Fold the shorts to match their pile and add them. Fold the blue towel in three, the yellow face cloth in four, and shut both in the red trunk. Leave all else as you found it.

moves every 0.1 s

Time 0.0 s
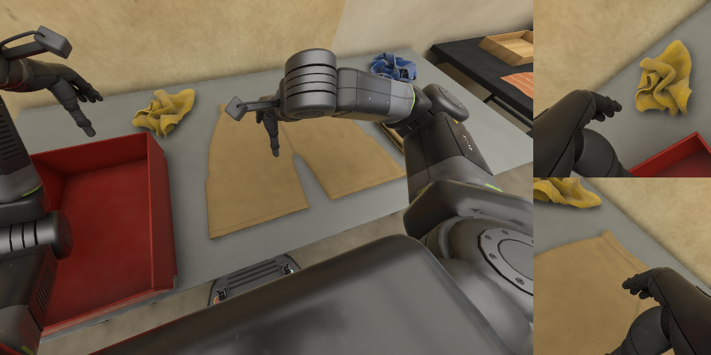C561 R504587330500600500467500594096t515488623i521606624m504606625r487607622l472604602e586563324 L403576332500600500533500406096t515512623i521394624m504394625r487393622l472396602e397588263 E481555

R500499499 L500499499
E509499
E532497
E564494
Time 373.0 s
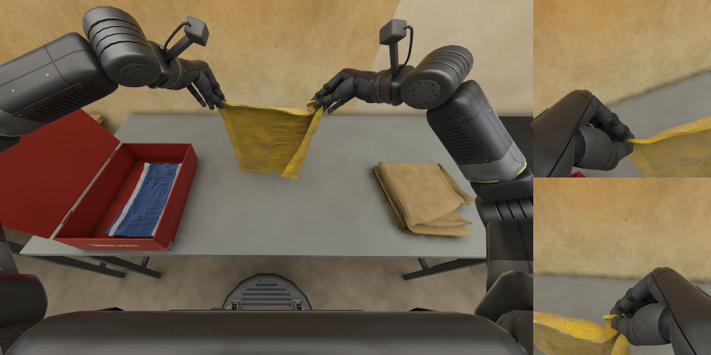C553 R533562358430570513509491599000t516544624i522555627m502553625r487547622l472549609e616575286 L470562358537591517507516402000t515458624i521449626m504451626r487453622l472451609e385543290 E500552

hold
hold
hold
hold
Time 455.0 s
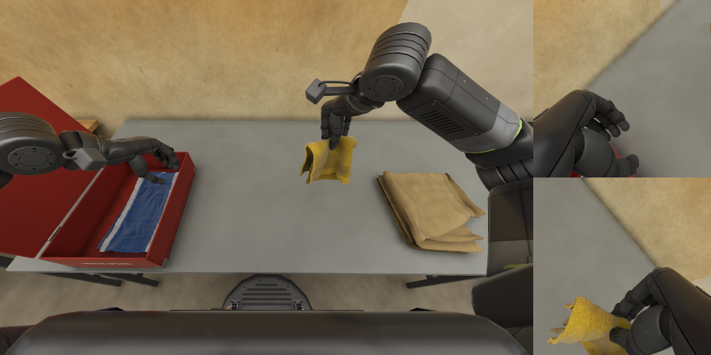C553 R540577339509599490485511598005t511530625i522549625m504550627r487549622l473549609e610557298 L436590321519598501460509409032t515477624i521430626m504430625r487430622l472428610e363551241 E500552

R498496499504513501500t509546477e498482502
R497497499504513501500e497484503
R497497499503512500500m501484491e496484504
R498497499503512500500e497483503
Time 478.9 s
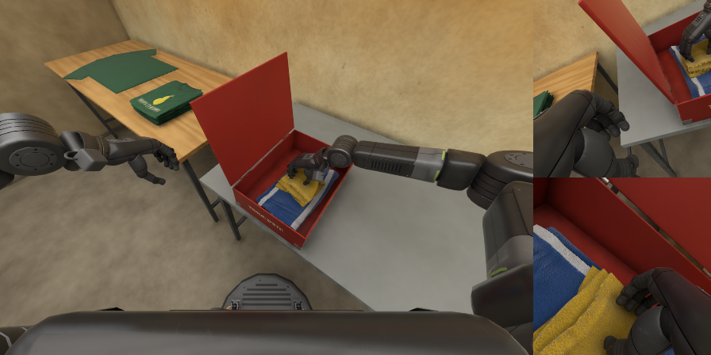C553 R531638353501600499420502560042t515519625i521575625m504575626r488575622l472577609e610564296 L436590321519598501460509409032t515477624i521430626m504430625r487430622l472428610e363551241 E500552

R498500495m500500499
R497500495
R496500494
R496500494m501500500
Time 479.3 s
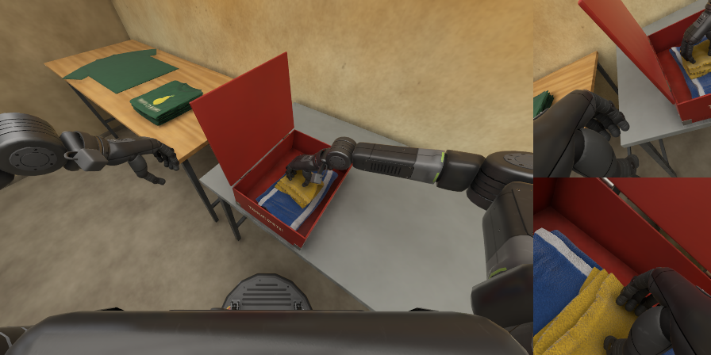C553 R529638351501600499420502560041t515519625i521575625m504575625r488575622l472577609e610565296 L436590321519598501460509409032t515477624i521430626m504430625r487430622l472428610e363551241 E500552

hold
Ri500499501
hold
Rm500499501
R500498499
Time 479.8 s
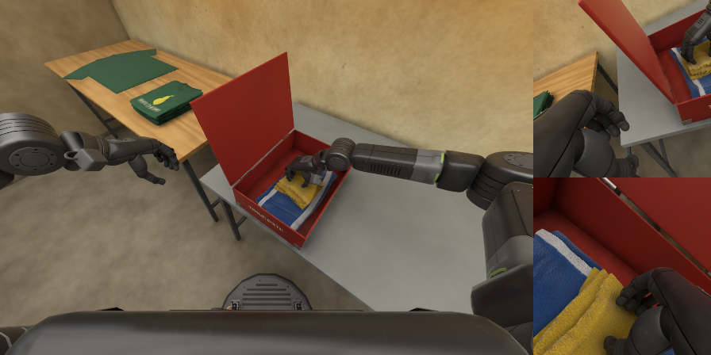C553 R529638350501600499420502560041t515519625i521575626m505575625r488575622l472577609e610565296 L436590321519598501460509409032t515477624i521430626m504430625r487430622l472428610e363551241 E500552

R501491499
R501482500501500501500t500500499i500500499m499500500
R501473500
R501466500501500502500t500499500
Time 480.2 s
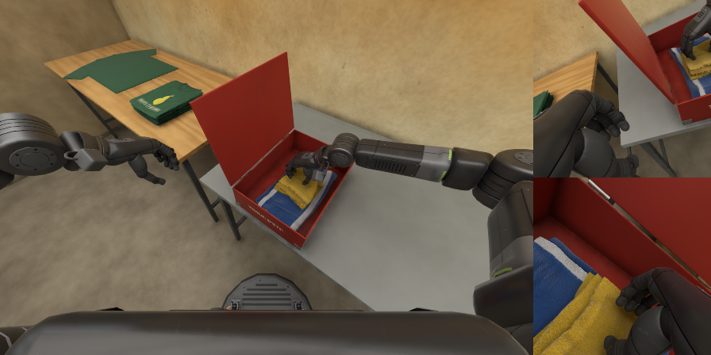C553 R529632350501600500420501560040t515519624i521574625m504575626r488575622l472577609e612562295 L436590321519598501460509409032t515477624i521430626m504430625r487430622l472428610e363551241 E500552

R502463501501500502500t500500501i500501500e507483496
R502464502502500502500e507482496
R501464502502500502500
R501464502501500502500
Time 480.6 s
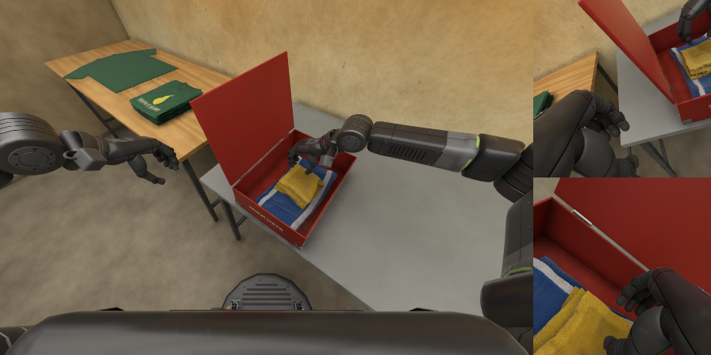C553 R529616351498600502420497560041t515519625i521575625m504575626r488575622l472577609e615555294 L436590321519598501460509409032t515477624i521430626m504430625r487430622l472428610e363551241 E500552

R501464502501500502500
R501464502501500502500
R500464503501500502500
R500464504501500502500
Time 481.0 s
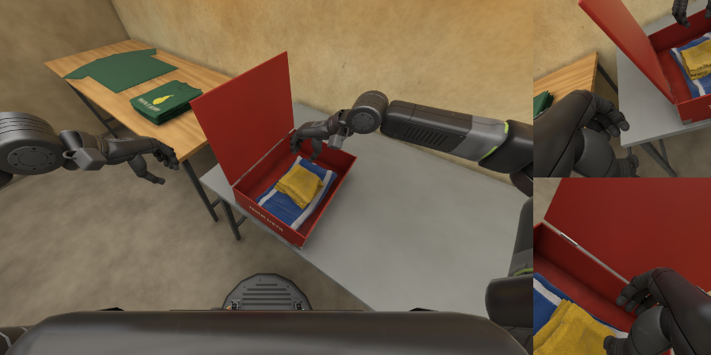C553 R529601352495600504420493560041t515519625i521575625m504575626r488575622l472577609e616550292 L436590321519598501460509409032t515477624i521430626m504430625r487430622l472428610e363551241 E500552

R499465504501500502500e498485501
R498464505502500502500
R496464506502500502500
R495464507
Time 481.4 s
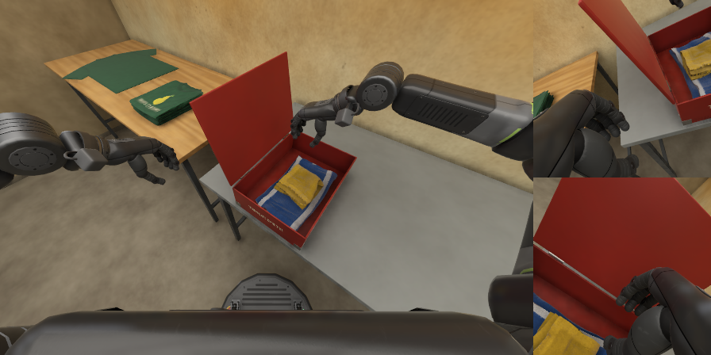C553 R528589354492600506420490560041t515519625i521575625m504575626r488575622l472577609e615545293 L436590321519598501460509409032t515477624i521430626m504430625r487430622l472428610e363551241 E500552

R494463508501500502500
R493464509502500502500
R492465510502500502500e490486507
R491466510501500502500e489484507
